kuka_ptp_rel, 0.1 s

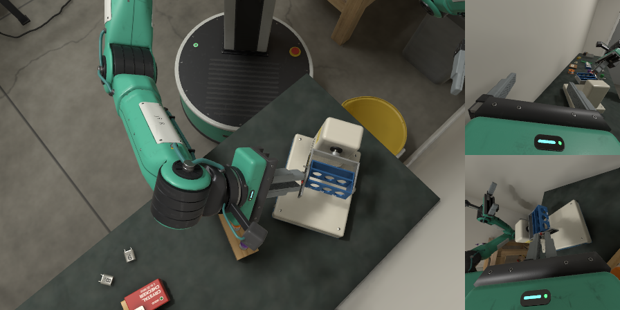R joints 61 1 -29 68 -92 96 -6, 657 86 155, -27 81 -52, 73 -18 -66, 11. L joints -6 40 34 139 -122 52 -3, 505 405 215, 97 -25 -7, -25 -96 -12, 110. Torso joints 521. Camera 808 -16 728, -31 -1 -95, -7 100 2

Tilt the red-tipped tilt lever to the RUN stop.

R: PTP_REL {A1 0.53, A2 0.66, A3 0.39, A4 0.05, A5 0.68, A6 0.74, A7 0.13}
R: GRIP(25.7)
